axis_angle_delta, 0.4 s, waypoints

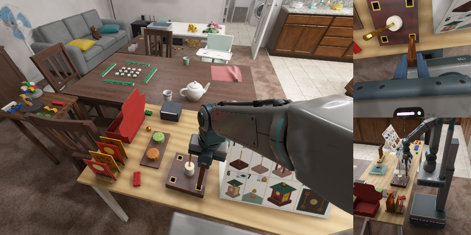R 299 140 231, -1 0 -100, -6 -100 0, 17. Base. Camera 4 169 725, 70 16 -69, 23 -97 0

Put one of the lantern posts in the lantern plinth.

position: 0.1 -0.1 -1.4; gripper: 0.0
base: 0.0 0.0 0.0
